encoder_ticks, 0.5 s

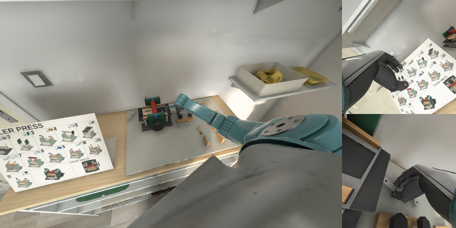R joints 26 36 -24 77 8 -67 60, 529 -430 907, 2 -1 -100, 75 -66 2, 13, tips 15 32 124, 24 60 125, 6 59 125. L joints -1 65 9 131 60 -45 14, 449 294 1184, 43 -20 -88, -80 37 -47, 40, tips 15 -19 124, 24 -75 125, 6 -74 125. Torso joints 446. Base. Head -36 47. Camera 94 -47 1503, 55 -40 -73, -59 -81 0
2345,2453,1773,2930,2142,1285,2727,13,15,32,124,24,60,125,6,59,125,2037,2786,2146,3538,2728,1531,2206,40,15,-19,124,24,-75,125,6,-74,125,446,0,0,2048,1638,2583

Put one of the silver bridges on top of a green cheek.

2389,2513,1792,3083,2212,1117,2707,0,17,51,118,23,53,122,6,50,121,2035,2785,2147,3537,2729,1532,2205,40,15,-19,125,24,-74,126,7,-74,125,447,0,0,2048,1638,2583
